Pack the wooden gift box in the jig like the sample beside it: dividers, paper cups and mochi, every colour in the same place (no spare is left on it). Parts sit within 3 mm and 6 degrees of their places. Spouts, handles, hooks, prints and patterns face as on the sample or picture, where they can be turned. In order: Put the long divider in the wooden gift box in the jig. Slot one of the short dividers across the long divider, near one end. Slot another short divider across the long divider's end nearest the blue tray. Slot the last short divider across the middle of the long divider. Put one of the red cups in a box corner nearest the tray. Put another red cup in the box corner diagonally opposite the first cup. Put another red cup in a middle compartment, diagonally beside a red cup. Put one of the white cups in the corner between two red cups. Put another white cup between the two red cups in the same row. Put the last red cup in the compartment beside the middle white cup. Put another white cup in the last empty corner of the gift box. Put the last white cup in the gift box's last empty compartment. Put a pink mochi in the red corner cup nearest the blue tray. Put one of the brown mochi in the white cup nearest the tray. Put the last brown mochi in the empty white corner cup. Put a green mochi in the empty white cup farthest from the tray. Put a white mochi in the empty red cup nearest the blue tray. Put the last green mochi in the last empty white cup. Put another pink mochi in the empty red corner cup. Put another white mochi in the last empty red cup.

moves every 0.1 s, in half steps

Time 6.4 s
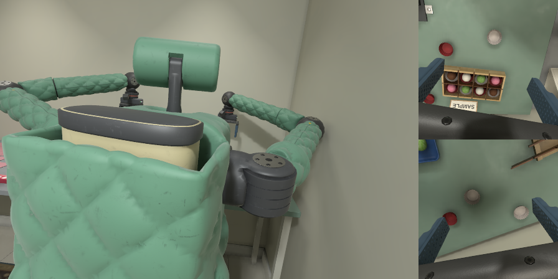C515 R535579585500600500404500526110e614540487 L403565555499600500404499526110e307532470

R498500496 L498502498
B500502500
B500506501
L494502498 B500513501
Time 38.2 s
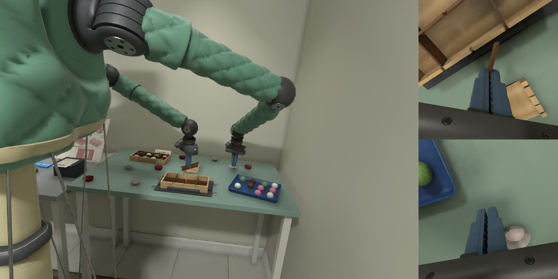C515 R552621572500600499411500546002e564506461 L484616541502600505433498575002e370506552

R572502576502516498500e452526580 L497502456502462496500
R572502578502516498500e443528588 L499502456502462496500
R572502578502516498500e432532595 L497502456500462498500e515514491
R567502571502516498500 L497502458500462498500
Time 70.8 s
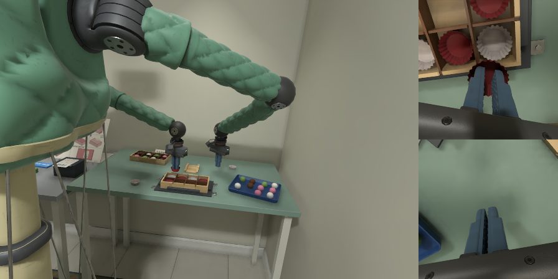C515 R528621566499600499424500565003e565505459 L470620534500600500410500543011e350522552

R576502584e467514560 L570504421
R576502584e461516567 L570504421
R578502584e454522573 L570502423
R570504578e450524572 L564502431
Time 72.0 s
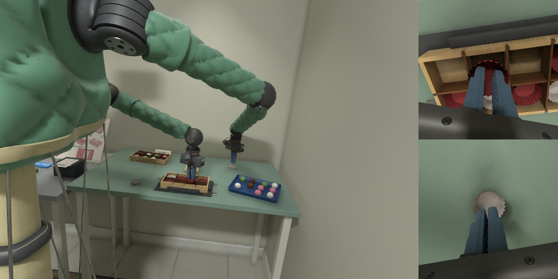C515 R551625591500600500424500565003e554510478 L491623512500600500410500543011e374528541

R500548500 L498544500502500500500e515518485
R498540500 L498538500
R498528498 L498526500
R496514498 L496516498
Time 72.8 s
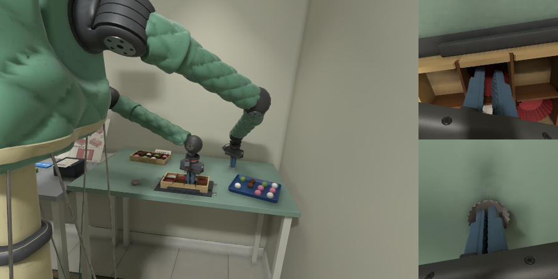C515 R552633591500600500424500565003e550516480 L491630512500600501410500543011e375532539

hold
hold
L498500498500500500506
hold
hold
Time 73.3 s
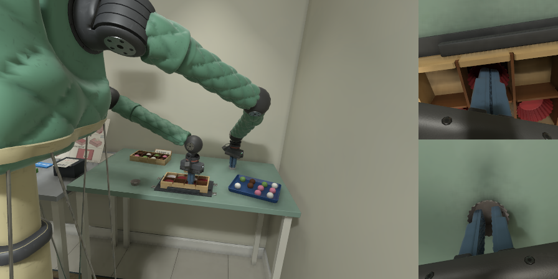C515 R552633592500600500424500565011e550516480 L491630512500600500410500543002e375532539

hold
R498500498
hold
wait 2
R498476498 L496472498
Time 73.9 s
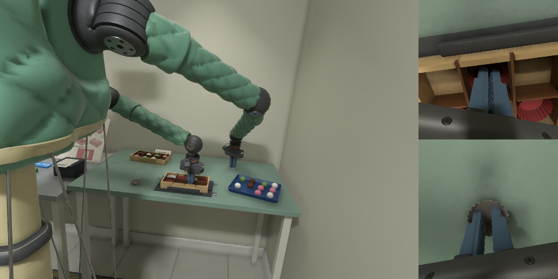C515 R552633592500600500424500565011e550516480 L491630512500600500410500543003e375532539

R496452494e506476504 L492448497
R488428479 L462444499
R475428458 L428462498e443476534
R459452431 L402484500e425482534
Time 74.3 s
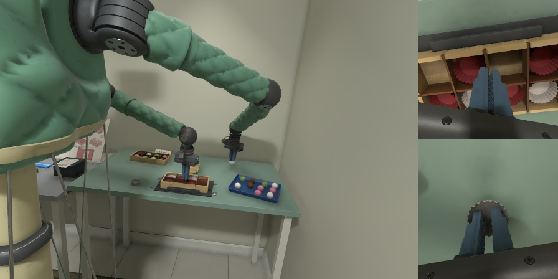C515 R549621588500600500424500565011e557507474 L484621512500600501410500543003e368527544

R447480410 L392498502e415488532
R440500399 L388506501e410496525
R440504399 L388506499e410496521
R442504399 L390506499e410492519
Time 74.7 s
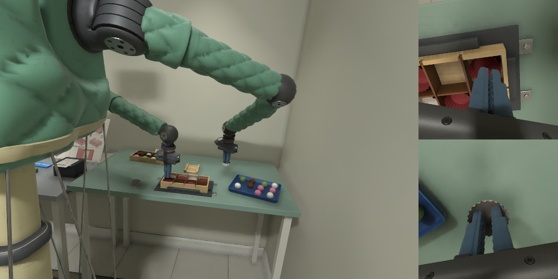C515 R537619566500600500424500565011e565503460 L458621512500600501410500543003e348525551

R440506397 L388506499500502500500e408490517
R440504399 L390506499e409488513
R440504397 L388506501e407486511
R440504395 L390506501e409486507
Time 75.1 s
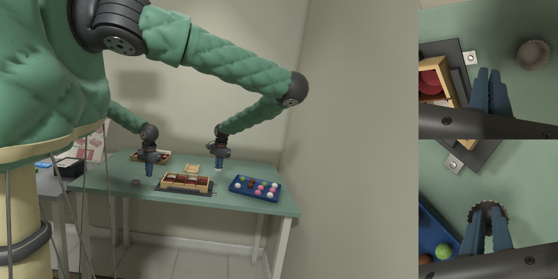C515 R525619545500600500424500565011e571501447 L436622512501600501410500544003e328523553

R440504397 L398506500e415486503
R440502399 L422504500
R443504401 L452504498
R445506401 L476504498
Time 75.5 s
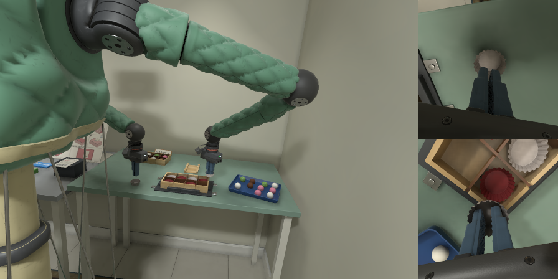C515 R513620524500600500424500566011e574500436 L421622513501600501410500544003e312521553

R447506408
R458502426e503496484
R471500456e500498496
R484500479
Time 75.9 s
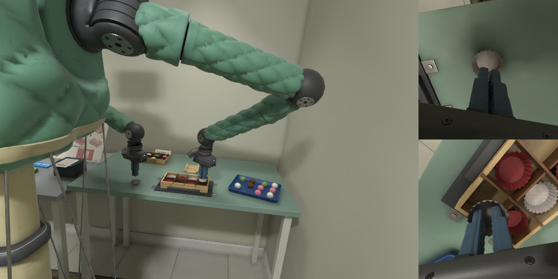C515 R505620511500600500424500565011e576499431 L421622513500600501410500544003e311521553

hold
R498500498 L498500498
hold
hold
hold
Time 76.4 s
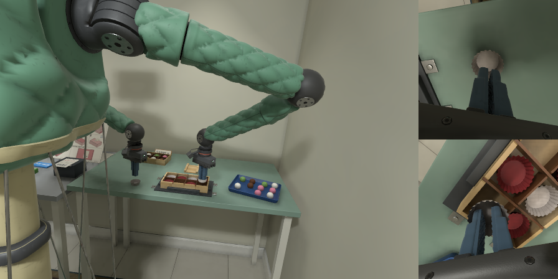C515 R505620511500600500424500565011e576500430 L421622513500600501410500544003e312521553

hold
L498502500
hold
hold
hold
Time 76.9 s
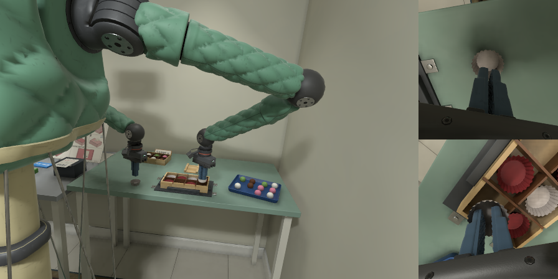C515 R505620511500600500424500565011e576500430 L421622513500600501410500544003e312521553

R498518500 L498522498
R498538500 L500542498498500502500
R498544500 L500548498
R498540500 L500542502e512516495
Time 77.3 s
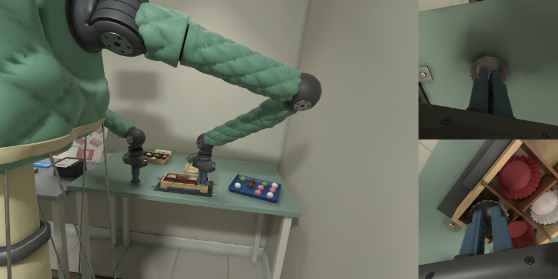C515 R505627511500600500424500565011e575503432 L422630513499600499410500544003e313525552

R496528498 L496530500e508508497
R498516498 L496518498e506504498
R498506498 L498508498
hold
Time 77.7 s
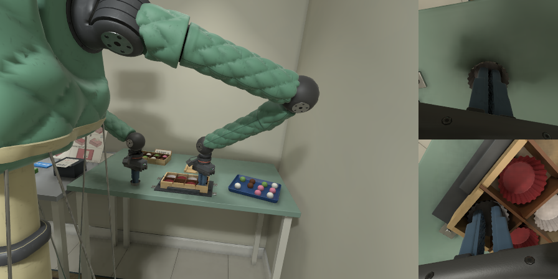C515 R505630511500600500424500566011e574504433 L422633513499600499410500544003e314527551

hold
R498500498500500498495 L498500498500500498509
hold
hold
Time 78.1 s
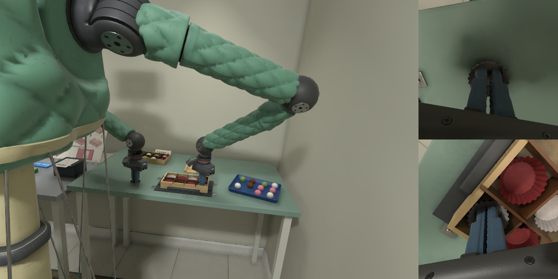C515 R505630511501600500424501566001e574505433 L422633513500600499410500544011e313527551

R498500498500498500505
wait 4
L498502500
hold
hold
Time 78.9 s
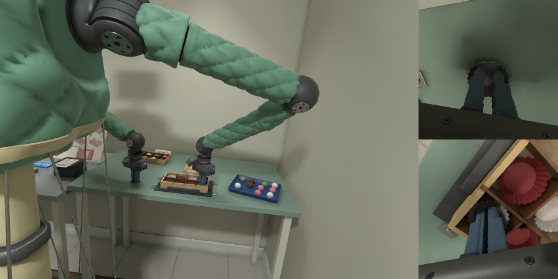C515 R505630511500600500424501565003e574504433 L422633513500600499410500544011e313527551

R496472500 L498478498
R502448500 L500454498
R532446502e514464481 L518436499e519462518
R564462507500502500536e514462473 L542432497
